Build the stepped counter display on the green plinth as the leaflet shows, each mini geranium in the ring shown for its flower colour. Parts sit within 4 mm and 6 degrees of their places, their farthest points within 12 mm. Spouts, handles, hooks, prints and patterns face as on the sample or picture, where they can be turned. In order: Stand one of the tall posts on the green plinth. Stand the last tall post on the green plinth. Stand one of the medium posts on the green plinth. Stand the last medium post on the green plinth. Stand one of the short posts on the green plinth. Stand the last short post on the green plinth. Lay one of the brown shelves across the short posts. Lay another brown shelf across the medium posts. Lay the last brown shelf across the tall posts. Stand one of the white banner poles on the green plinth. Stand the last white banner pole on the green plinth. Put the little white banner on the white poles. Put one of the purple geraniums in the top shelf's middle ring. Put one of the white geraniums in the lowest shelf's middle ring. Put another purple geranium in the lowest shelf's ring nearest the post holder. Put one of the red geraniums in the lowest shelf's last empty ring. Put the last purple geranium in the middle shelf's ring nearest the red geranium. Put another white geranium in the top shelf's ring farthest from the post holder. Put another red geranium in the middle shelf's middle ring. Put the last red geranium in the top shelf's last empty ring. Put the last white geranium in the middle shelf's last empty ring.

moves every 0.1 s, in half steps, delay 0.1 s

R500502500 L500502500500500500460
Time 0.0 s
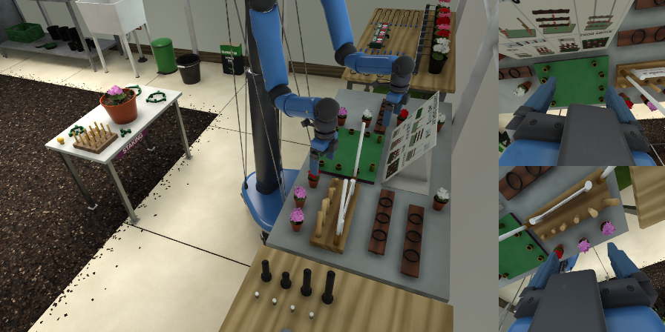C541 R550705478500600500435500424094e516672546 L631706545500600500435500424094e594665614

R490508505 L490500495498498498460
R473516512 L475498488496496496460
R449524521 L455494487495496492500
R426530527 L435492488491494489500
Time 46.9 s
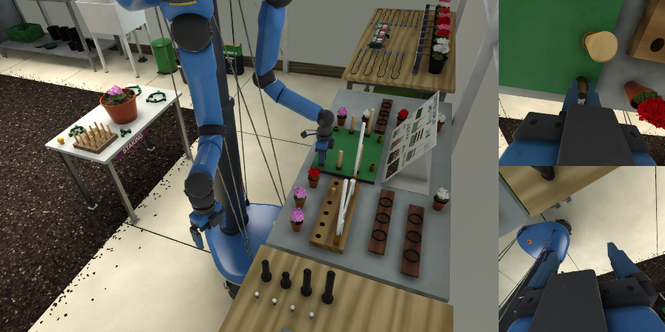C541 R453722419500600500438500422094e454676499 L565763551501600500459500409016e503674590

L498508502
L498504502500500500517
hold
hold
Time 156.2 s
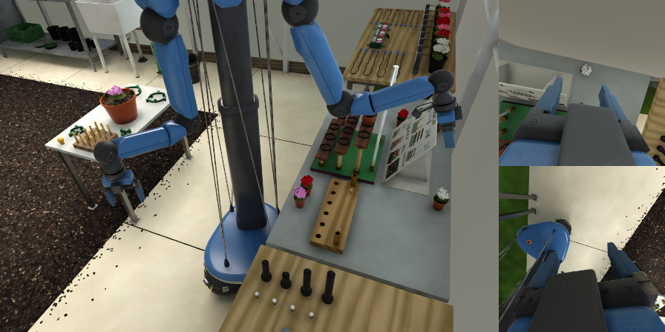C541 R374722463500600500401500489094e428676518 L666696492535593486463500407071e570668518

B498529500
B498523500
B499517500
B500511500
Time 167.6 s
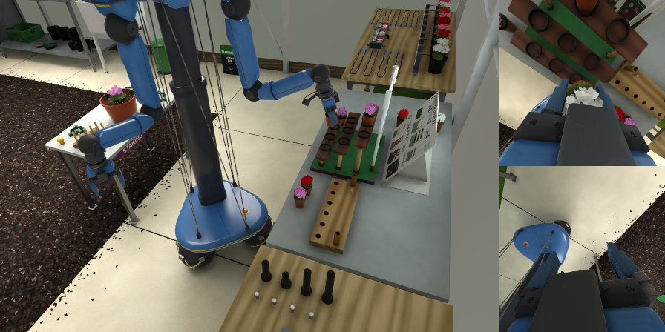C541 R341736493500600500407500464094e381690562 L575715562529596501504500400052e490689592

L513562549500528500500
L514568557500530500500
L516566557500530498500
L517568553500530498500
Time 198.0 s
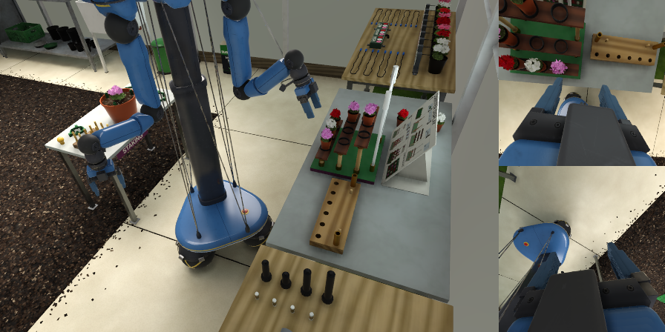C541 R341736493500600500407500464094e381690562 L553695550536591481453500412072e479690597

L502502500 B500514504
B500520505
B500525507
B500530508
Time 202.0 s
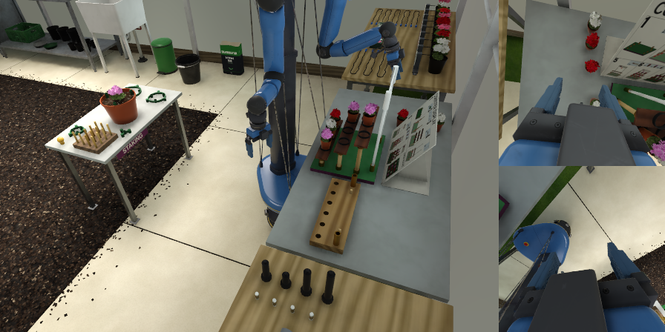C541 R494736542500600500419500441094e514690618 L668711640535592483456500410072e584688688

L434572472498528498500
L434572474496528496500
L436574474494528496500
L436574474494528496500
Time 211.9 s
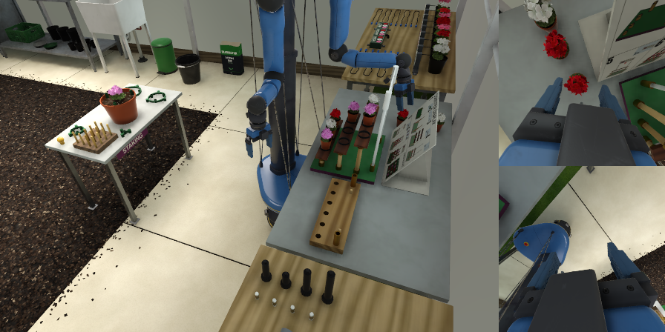C541 R494736542500600500419500441094e514690618 L680745622518595475420499440071e600690678

L502516500502500500500
hold
hold
hold
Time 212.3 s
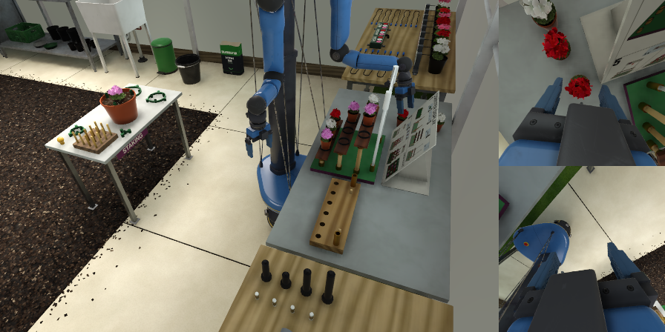C541 R494736542500600500419500441094e514690618 L681748622517595476420499441071e602690677

L502520500
L502538500500500500496
L500548500
L500554500
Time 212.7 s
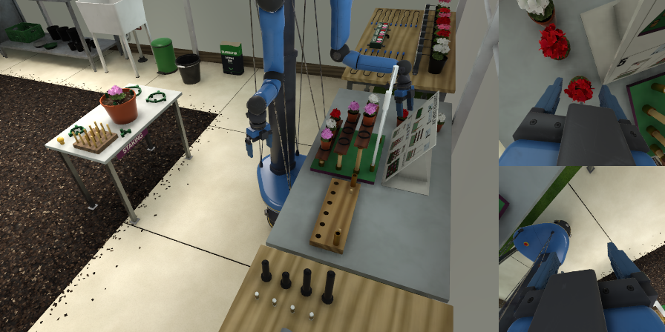C541 R494736542500600500419500441094e514690618 L681754622517596476420499441071e602690677

L500558500
L500556500500500500496
L500548500
L500538500500500500496
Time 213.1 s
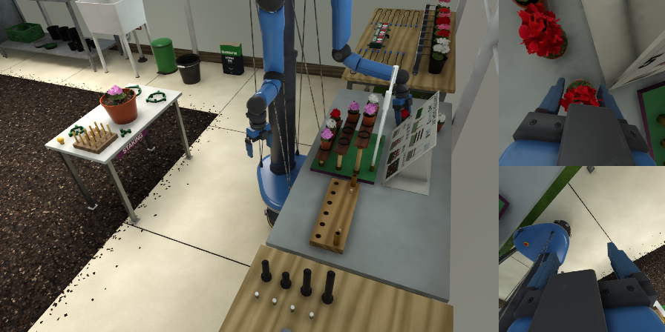C541 R494736542500600500419500441094e514690618 L681766622517596476420499441063e604690676

L500522500
L498508500500500500496
hold
L500502502500500500496
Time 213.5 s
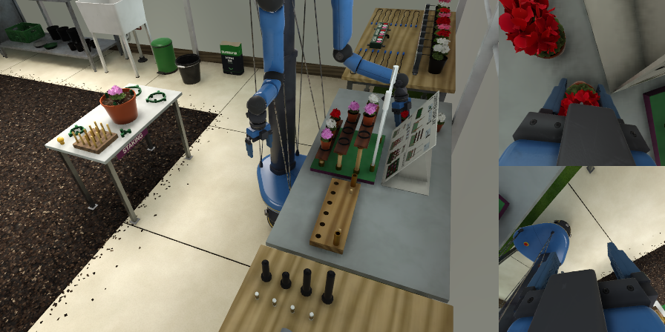C541 R494736542500600500419500441094e514690618 L681769622517596476419499441055e605690675

hold
L500502500500500500496
hold
hold
L500484500
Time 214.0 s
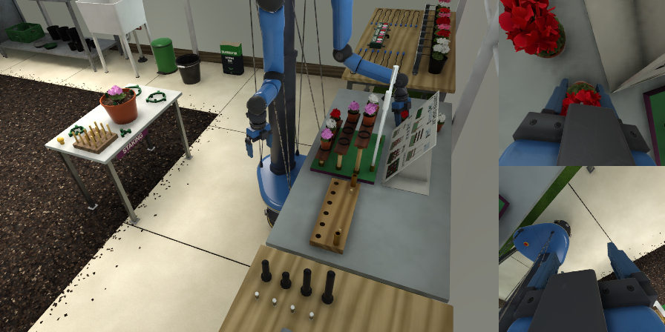C541 R494736542500600500419500441094e514690618 L681769622517596476419499441051e605690675

L498462500500504500500
L488442499500510500500
L476428500500514500500
L458426501500516500500
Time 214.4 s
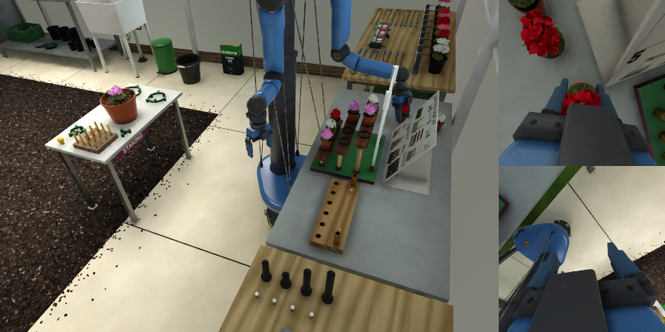C541 R494736542500600500419500441094e514690618 L679759622516596475417499445051e603690677

L446428500500516500500
L436432500500516500500
L430436499500512500500
L426440493500510500500
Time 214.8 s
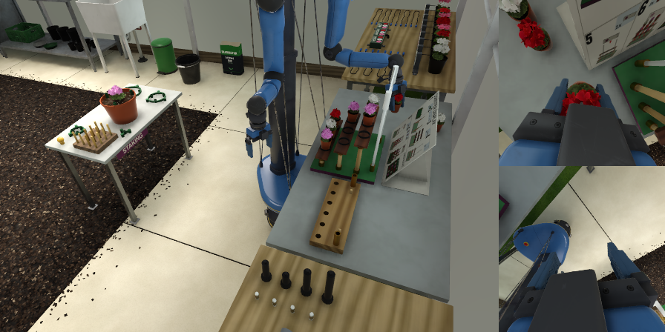C541 R494736542500600500419500441094e514690618 L666743623514595473411500455051e594690683

L425444489500508502500
L425446485
L425446481
L425448477
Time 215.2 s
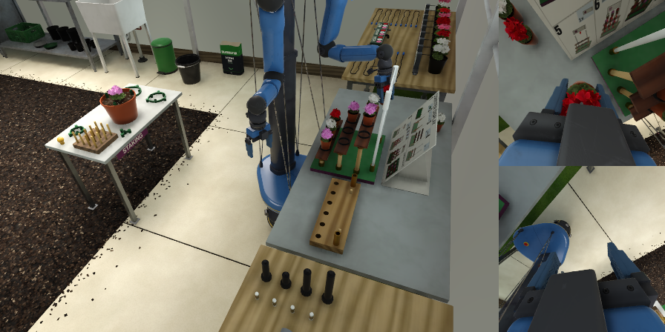C541 R494736542500600500419500441094e514690618 L650729620512596473409500458051e587688691

L424450473500498500500
L424450471500494500500
L424452469500492502500
L426456463500490502500
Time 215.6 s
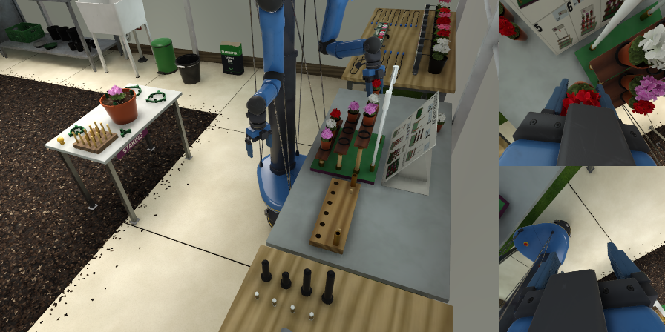C541 R494736542500600500419500441094e514690618 L633717615514596474410501456051e589688697

L427458457500488502500
L429464449498486502500
L432470441498482500500
L436478434500480500500
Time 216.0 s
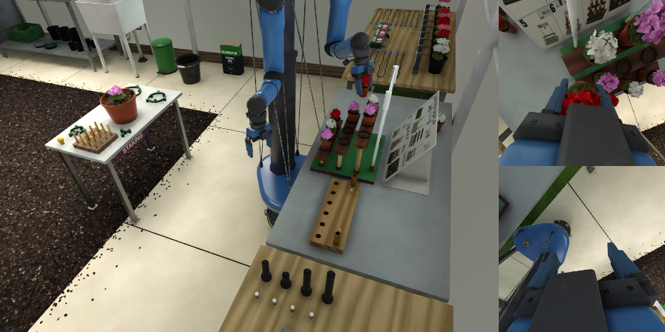C541 R494736542500600500419500441094e514690618 L617708605516595474415500447051e598689692

L443486428500478502500
L453498427500476502500
L463512427500476502500
L470524436500478500500
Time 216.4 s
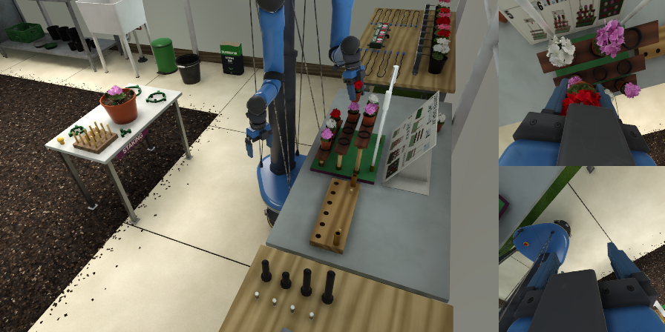C541 R494736542500600500419500441094e514690618 L606706589520595478426500432051e600690674

L475536446500478500500
L481552457498474502500
L486564467498472502500
L491570479500472500500
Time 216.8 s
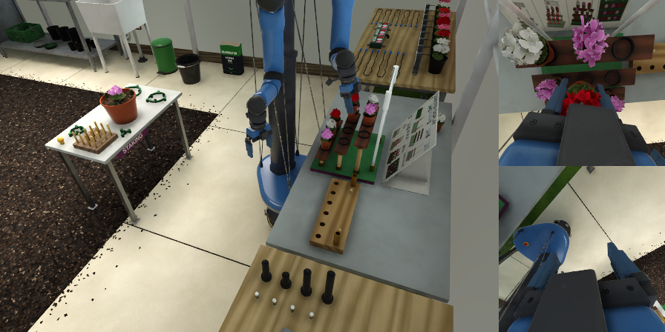C541 R494736542500600500419500441094e514690618 L601715578524596482441500419051e598689662

L495572488500472500500
L498560494498476500500
L500542498498484500500
L500522502500492500500
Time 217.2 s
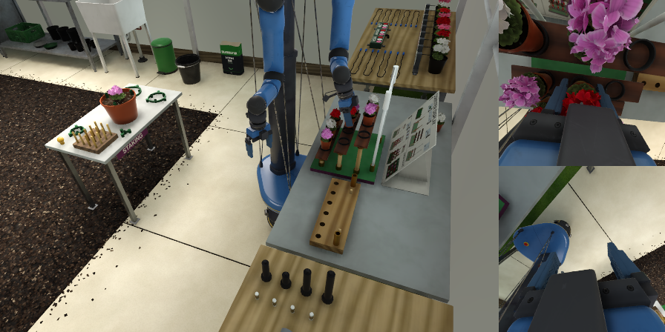C541 R494736542500600500419500441094e514690618 L600729575527595487458500409051e597688660

hold
hold
hold
L498512498
L498522498
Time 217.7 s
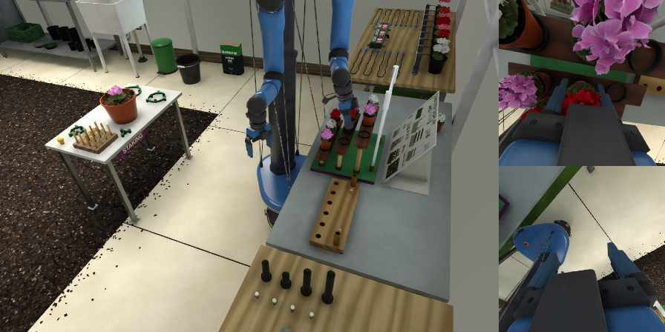C541 R494736542500600500419500441094e514690618 L600731575527595488460500408051e597688660

L498524500
L500522500
L500514500
hold
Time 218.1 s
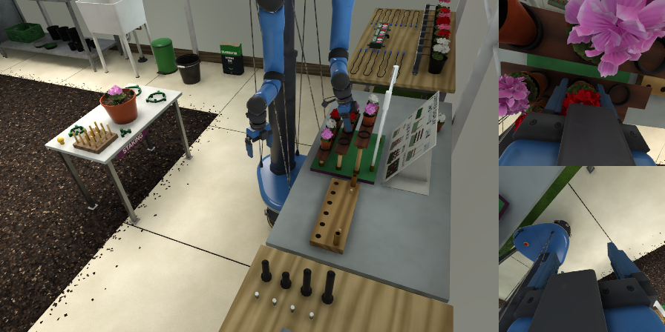C541 R494736542500600500419500441094e514690618 L599735575527595488460500409051e597688660

hold
L500502500500500500517
hold
hold
hold
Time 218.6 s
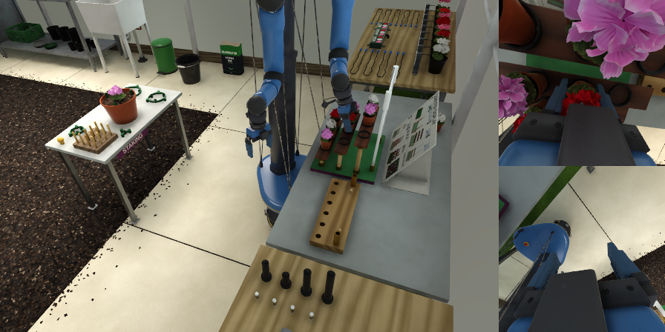C541 R494736542500600500419500441094e514690618 L599736575527595488460500409052e597688660

hold
hold
L500498500
L500480500
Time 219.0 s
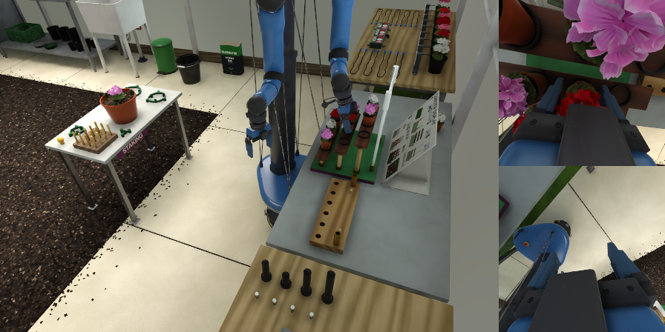C541 R494736542500600500419500441094e514690618 L599736575527595488460500408068e597688660

L500458500
L500438500
L502424500
L504426504498502498500
